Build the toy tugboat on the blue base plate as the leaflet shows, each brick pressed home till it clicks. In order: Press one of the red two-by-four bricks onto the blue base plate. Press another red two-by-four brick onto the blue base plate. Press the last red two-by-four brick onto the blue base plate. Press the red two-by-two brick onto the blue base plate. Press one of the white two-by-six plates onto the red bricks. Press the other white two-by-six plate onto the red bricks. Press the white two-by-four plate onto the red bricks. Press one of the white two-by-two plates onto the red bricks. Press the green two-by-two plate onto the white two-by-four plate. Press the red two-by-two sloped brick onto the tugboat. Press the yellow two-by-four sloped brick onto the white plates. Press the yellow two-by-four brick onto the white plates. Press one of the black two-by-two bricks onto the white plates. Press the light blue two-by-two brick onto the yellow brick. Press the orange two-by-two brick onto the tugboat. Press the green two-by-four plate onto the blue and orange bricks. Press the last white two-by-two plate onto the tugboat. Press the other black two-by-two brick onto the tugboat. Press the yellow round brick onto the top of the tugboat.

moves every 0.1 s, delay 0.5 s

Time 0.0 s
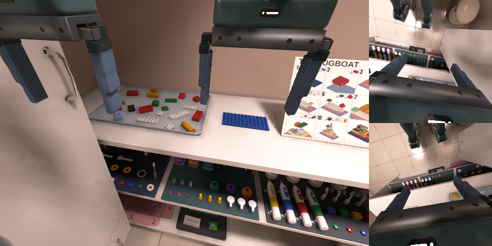C535 R525535306499600501403499524110e590495270 L466532300500600500403500523110e400490267 E514535

hold
B500498500
B500494500
B500489500
B500483500
B500478500
B500474500
B500470500
B500467500
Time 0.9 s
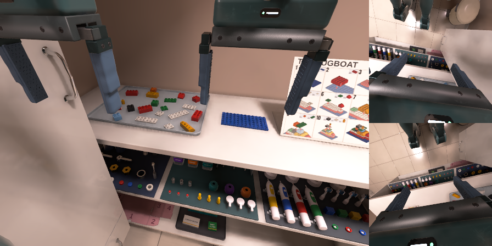C535 R525535306499600501403499524110e589495270 L466532300501600500403500523110e399490267 E514535

B500465500
B500464500
B500464500
B500465500
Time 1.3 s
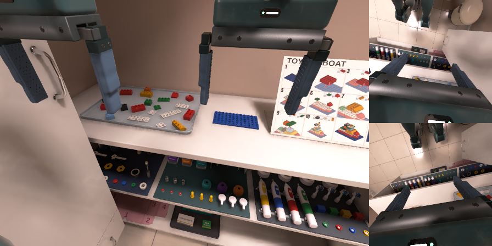C535 R525535306499600501403499524110e588495270 L466532300501600500403500523110e398490267 E514535

B500466500
B500469500
B500472500
B500476500
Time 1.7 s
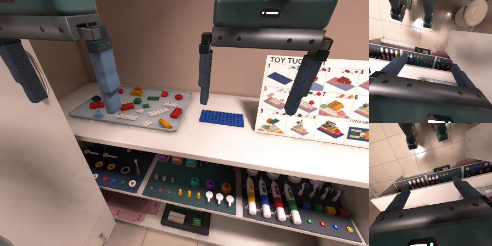C535 R525535306499600501403499524110e590495270 L466532300501600500403500523110e400490267 E514535

B500481501
B500486500
B500491500
hold
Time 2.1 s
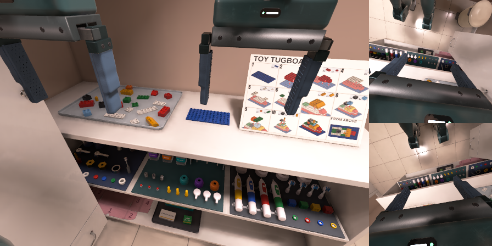C535 R525535306499600501403499524110e588495270 L466532300500600500403500523110e398490267 E514535

hold
hold
hold
hold
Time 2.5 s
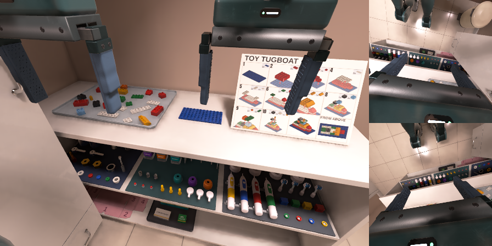C535 R525535306499600501403499524110e589495270 L466532300500600500403500523110e399490267 E514535

hold
R502500501
R508500502500500501500
R516501504500500502500
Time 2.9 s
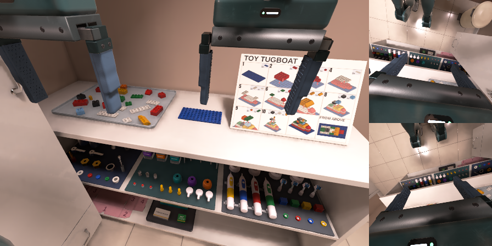C535 R525535306499600501403499524110e590495270 L466532300500600500403500523110e400490266 E514535

R523502506501500503500e521512498
R530503508501501503500e526516497
R538505508501501503500e531520494
R545507508501502503500e535523490
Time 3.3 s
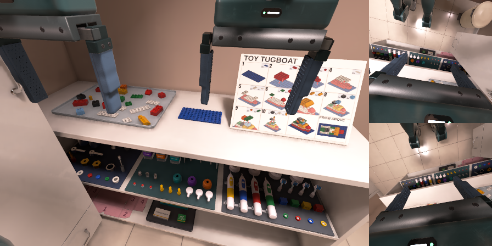C535 R525535306499600501403499523110e590495270 L466532300501600500403500523110e400490267 E514535

R551511506501503503500e537526486
R556514504501503503500e538530481
R560518501501504502500e538533476
R563521496501505501500e536533472
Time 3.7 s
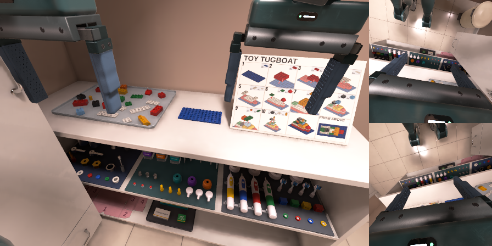C535 R537536309495600502403495524110e598500268 L466532300501600500403500523110e400490266 E514535

R563524491501506500500e534533467
R563526486500507499500e530533463
R561527482499507499500e525532461
R558527477499507498500e520529460
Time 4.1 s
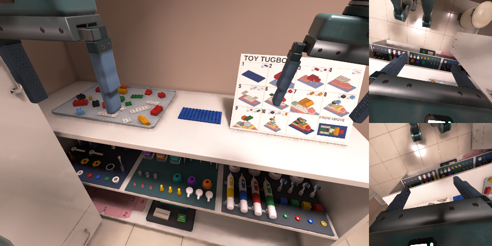C535 R559541311490599504405489528110e614511263 L466532300501600500403501523110e400490267 E514535

R553526474498507497500e515525461
R548523472497507496500e511522462
R541521472497507496500
R534517472497506496500
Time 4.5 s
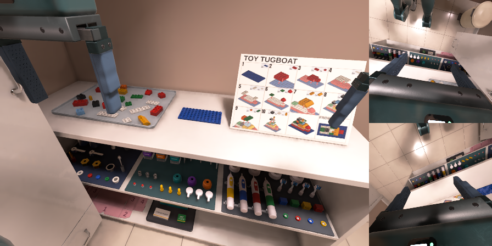C535 R587552307490599506408489537110e629526249 L466532300501600500403500523110e400490267 E514535

R528514475497505497500
R521511480498503497500
R514507486498502498500
R508503492
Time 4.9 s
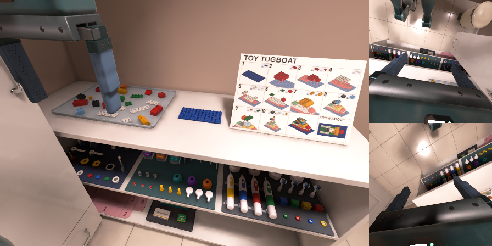C535 R609563296495600504412494547110e636537231 L466532300501600500403500523110e400490266 E514535

hold
hold
hold
hold
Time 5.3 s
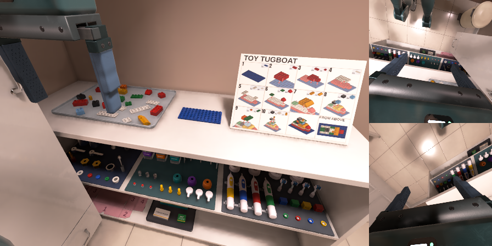C535 R621569286499600501415499553110e637542219 L466532300501600500403500523110e400490267 E514535

hold
L500501500499500499500
L499504500496500497500
L497507500492499494500
L496511500488498491500e486519513
L495513499484498489500e482526517
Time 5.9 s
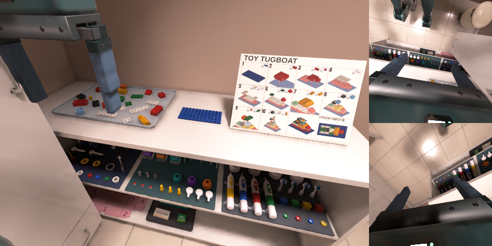C535 R622569285500600500415500553110e637542217 L466532300500600500403500523110e400490266 E514535

L494516498480498486500e480532518
L494517498478497484500e477539515
L492519498476495482500e477545512
R500500500 L491519497474495480500e477549508
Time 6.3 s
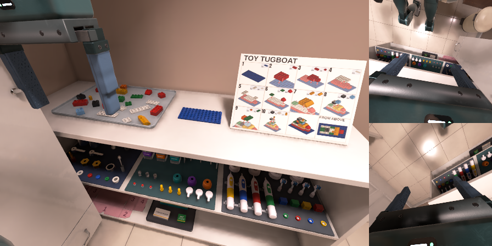C535 R622569285500600500415500553110e637542217 L465534301505600494403506522110e398492268 E514535

L490519497473494479500e477553503
L488518497473492479500e479554496
L487518497474491479500e482553489
L487517497475491480500e485549484
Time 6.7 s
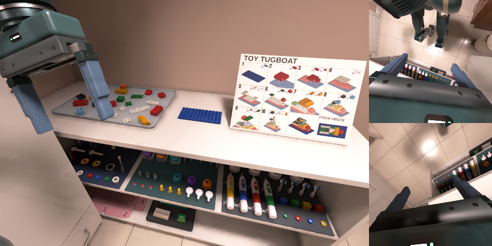C535 R622569285500600500415500553110e637542217 L463541300529589464407535511110e389506275 E514535

L486516497477491481500
L485516497478490482500
L486515497481490485500
L487513498484491487500e496527476
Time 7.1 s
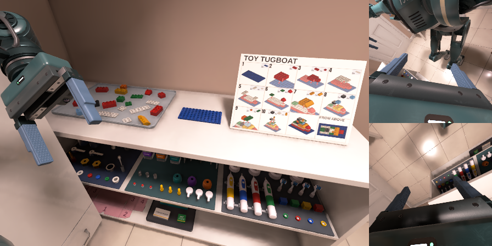C535 R622569285500600500415500553110e637542217 L458548299554560441421559487110e379529276 E514535

L489510498487493489500
L492508498490494492500
L495505499494496495500
L497503499
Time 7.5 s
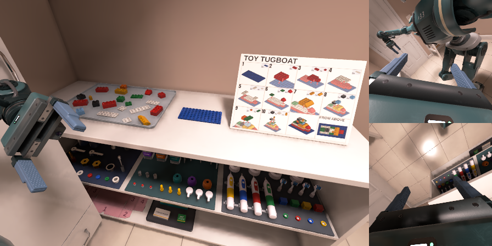C535 R622569285500600500415500553110e637542217 L452555298575517436445569454110e374549268 E514535

hold
L500500500500500500500
hold
hold
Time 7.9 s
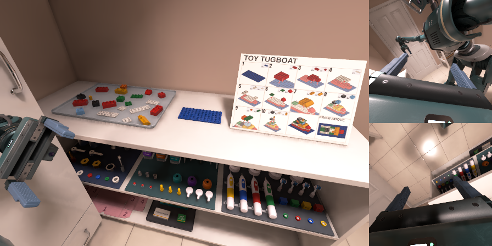C535 R622569285500600500415500553110e637542217 L447560297583491445463566434110e373559258 E514535

hold
L501500502500499500500
L503501504500496499500
L505503507499494499500
L506505509498491498500
L507506513497489498500
L508507516497486498500
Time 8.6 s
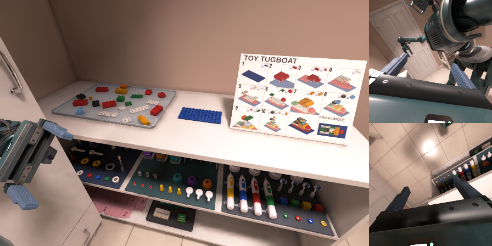C535 R622569285500600500415500553110e637542217 L446560297583488446465565432110e373561257 E514535

L509509520497484498500e501508490
L508511523496481498500e501507489
L507514527495479498500e502511487
L505516530494477498500e503514485
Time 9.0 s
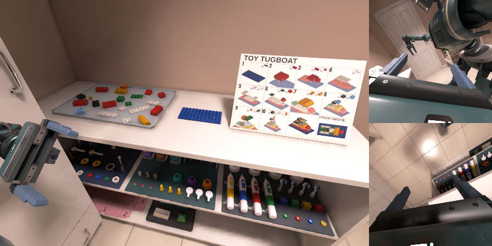C535 R622569285500600500415500553110e637542217 L448561300588486454473564429110e373562255 E514535

L502519533493475498500
L499523534491474499500
L495527535490473500500
L491532535489471500500
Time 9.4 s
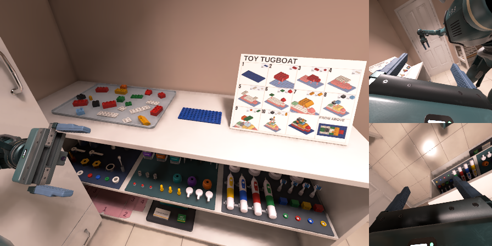C535 R622569285500600500415500553110e637542217 L452565309595481476493561421110e373566251 E514535

L487537533488471501500e509517479
L483542530486471503500e509515480
L480548525485471504500e511516479
L477552519483471504500e513517478
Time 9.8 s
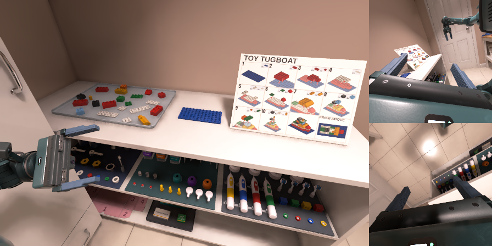C535 R622569285500600500415500553110e637542217 L453573323596477514524552418110e375572245 E514535

L475556513481472505500e514516478
L475560505480473505500e515516478
L476562496479474506500
L478563487477476506500
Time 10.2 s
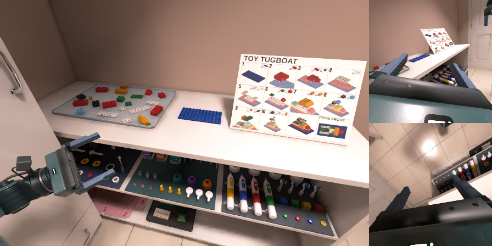C535 R622569285500600500415500553110e637542217 L448589337582485556557537427110e379580236 E514535

L481562479476478506500
L484560471475479506500e518512481
L488557464474481506500e520512482
L492553459474484506500e520511483
